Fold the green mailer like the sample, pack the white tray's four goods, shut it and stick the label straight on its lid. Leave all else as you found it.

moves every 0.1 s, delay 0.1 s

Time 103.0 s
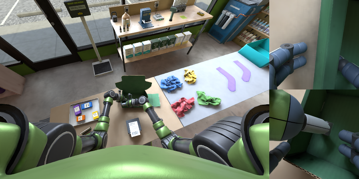C560 R479715340456581538586527543073t500455646i512544647m488545646e555657250 L466730350501598519600499500035t500531645i512479646m488480646e445657256 E500560

Lm500497501
Lm500497501
Rt500513500 Lt500503501
Lt500502501m500499500
hold
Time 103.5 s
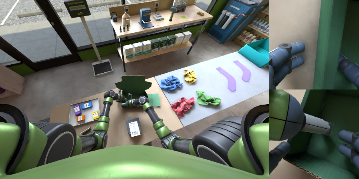C560 R479715340456581538586527543073t500455646i512544647m488545646e555657250 L466730350501598519600499500039t500534646i512478647m488478647e445657256 E500560

Lt500501500
hold
Lt500499500
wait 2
Lt500499500
Lt500499500m500501500
Lt500498500
hold
Rt500512500
Lt500497500
hold
Lt500497500
Lt500497500
hold
Lt500496499
Lm500499500
hold
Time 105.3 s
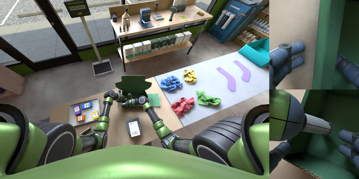C560 R479715340456581538586527543073t500455645i512544647m488545646e555657250 L466730350502598519600498500036t500531645i512478647m488478646e445657256 E500560

hold
hold
Lt500499500
hold
Lt500499501m500498501
Lt500500501
hold
hold
hold
Lt500501500
hold
hold
Lt500501500
hold
Lt500501500
Lt500502500
Rt500512501
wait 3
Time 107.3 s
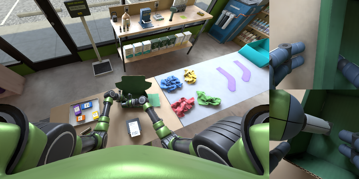C560 R479715340456581538586527543073t500454646i512544647m488545646e555657250 L466730350501598519600499500035t500530645i512478647m488478647e445657256 E500560

Lt500502501
R502508499 L500500500m500498500
R501501499 L500499500
R501494500t500512500 L500498500
R503487500500501496500 Lm500501500
R509485501498502500500
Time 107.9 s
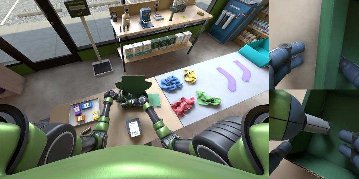C560 R479714339458582538587525543067t500460646i512544647m488545646e555657249 L466729350501598519600499500038t500532646i512478647m488476647e445657255 E500560

R516485502496503504500t500502500 Lt500499500
R526486504492504508500t500492500 Lt500498499
R534486506489505511500t500490500 Lt500495499
R539485508487507514500t500491499
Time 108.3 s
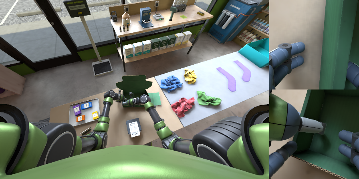C560 R484710340455582535587531538066t500462646i512544647m488545646e556657248 L466729350501598519600499500036t500531646i512478647m488477647e445657254 E500560

R541485509487507515500
R531489507490506512500
R519493504t500499500 L500500500
hold
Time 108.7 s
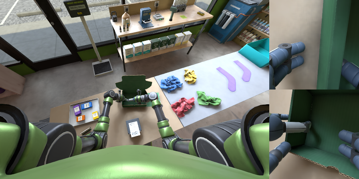C560 R495706342446579528584547528072t500455645i512544647m488545646e556657248 L466729350501598519600499500033t500528645i512478647m488477647e445657254 E500560

Lt500499500
Lt500497500
hold
R500500499
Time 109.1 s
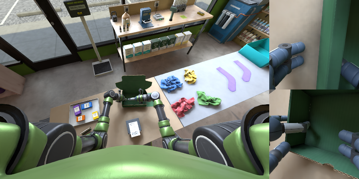C560 R497705343445579527583549526073t500455645i512544647m488545646e556657248 L466729350501598519600499500031t500526645i512478647m488477647e445657255 E500560

hold
L501499498
hold
hold
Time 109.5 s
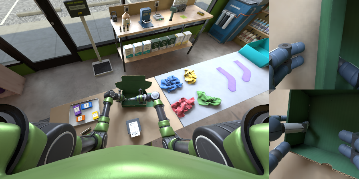C560 R497705343445579527583549526073t500455645i512544647m488545646e555657248 L466729350501598519600499500030t500525645i512478647m488477647e445657254 E500560

L500499498t500499500
hold
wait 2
R512495503498500499500t500507500i500493500m500493500 L502493501500500499500
R525491507496500499500t500501500i500499500m500499500 L503486503500499498500
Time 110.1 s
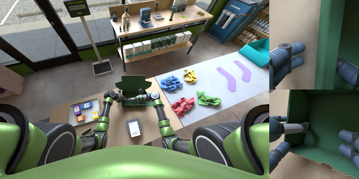C560 R497705343445579527583549526071t500456645i512544647m488544646e555657248 L466729349501598519600499500029t500524645i512478647m488477647e445657254 E500560

R542489513494502498500t500508499i500494499m500494500 L505479505500499497500
R554492516492503496500t500503500i500497500 L505476505500499497500
R562497517491505495500t500505500i500495500m500495500 L504474504500499497500
R565502517490506494500t500505501i500495501m500495501 L502473503500500497500
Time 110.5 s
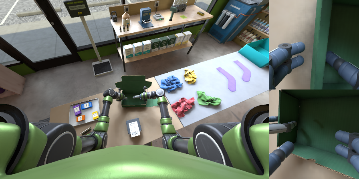C560 R512702348448582522585549520060t500462645i512538646m488538646e555657252 L468722351504598519600496501029t500524645i512478647m488477647e445657255 E500560

R565508516490507495500i500495500m500495500 L501472501500500497500
R564512517490508495500t500507499i500495499m500495499 L499472500500500497500
R563516516490507496500t500517496i500487498m500487498 L496475499500500497500
R563518516491506497500t500499500i500499500m500499500 L492479499500501497500
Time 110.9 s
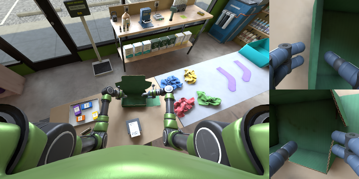C560 R533706353453587517588546508044t500470645i512531646m488532646e558656260 L468713351507598519600492502029t500524645i512478647m488477647e445657254 E500560

R563521514491505498500t500496501 L486485499500501497500
R563523512491503500500t500491502 L482490499
R560524507491500502500 L485495498
R554524502491497504500
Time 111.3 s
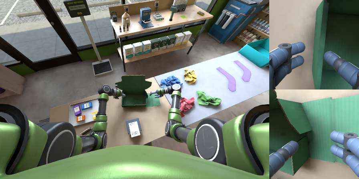C560 R553713357454588510589547500049t500466646i512532646m488532646e564653272 L463709351510598519599490501029t500524645i512478647m488477647e445657254 E500560

R545524494492494505500 L496499499
R536522489493493506500
R523515489496494505500
hold
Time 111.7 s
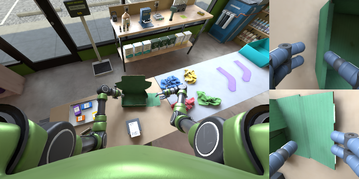C560 R565720355448585500585552501050t500466646i512533646m488533646e573648284 L462709351510598519599490501029t500524645i512478647m488477647e444657254 E500560

hold
hold
R499500499
hold
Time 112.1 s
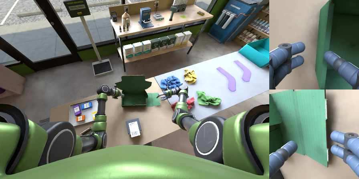C560 R566721354447585499585553502050t500466646i512533646m488533646e574647285 L462709351510598519599490501029t500524645i512478647m488477647e444657254 E500560

L500500499
hold
L500502499
L500505499
L499509499
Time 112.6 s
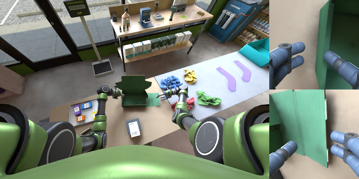C560 R566721354447585499585553502050t500466646i512533646m488533646e574647285 L462710351510598519599490501029t500524645i512478647m488477647e444657254 E500560

L499511498
L499512498501499500500
L500512498
L499514498t500500501
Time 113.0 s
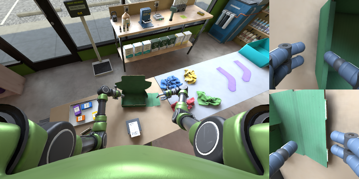C560 R566721354447585499585553502050t500466646i512533646m488533646e574647286 L462712352511597520599489501029t500523644i512478647m488477647e444657254 E500560

hold
L498511498
L498509498t500501502
L498507498
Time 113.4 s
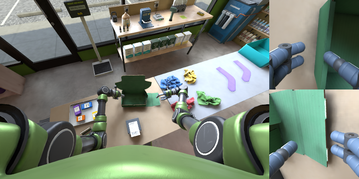C560 R566721355447585499585553502050t500466646i512533646m488533646e574647286 L462713352512597521599488501028t500523644i512478647m488477647e444657255 E500560

hold
Lt500501502
Lt500501502
Lt500501502
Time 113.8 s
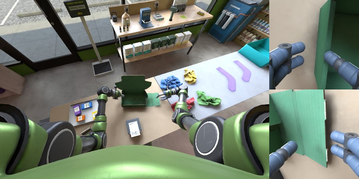C560 R566721354447585499585553502050t500466646i512533646m488533646e574647286 L462713352511597520599488501029t500524645i512478647m488477647e444657254 E500560

Lt500501502
R499500500
R497504500
R495509500
R493512500
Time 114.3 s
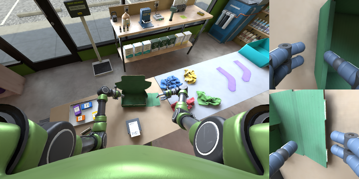C560 R566722355447585499585553502050t500466646i512533646m488533646e574647287 L462713352511597520599488501029t500523646i512478647m488477647e444657254 E500560

R491513500
R488509500
R486504500 Lt500501501
R484492500
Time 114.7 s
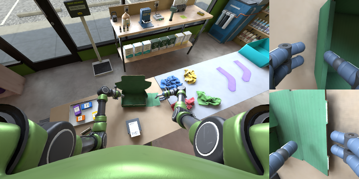C560 R562726355447585499585553502050t500466646i512533646m488533646e574647288 L462713352511597520599488501029t500523646i512478647m488477647e444657254 E500560

R483481500
R480470499
R477463498 Lt500502500
R473460497502500500500
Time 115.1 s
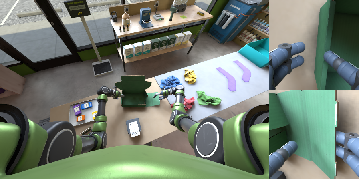C560 R557718355447585499585553502050t500466646i512533646m488533646e569650282 L462713352511597520599488501028t500523646i512478647m488477647e444657254 E500560

R469460497504500500500
R467462497506500501500
R464464496508500501500
R461468496510500502500i500498500m500499501 Lt500503502
